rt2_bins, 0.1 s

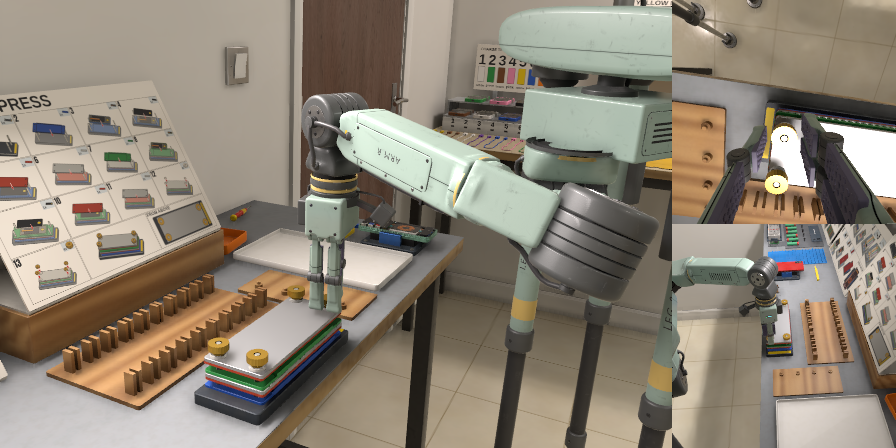R 564 -120 934, -1 0 -100, 79 61 -1, 35. Base. Camera 1034 572 1306, -54 -78 -31, -83 56 3

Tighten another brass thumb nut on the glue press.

0 128 128 129 128 128 136 181 128 128 128
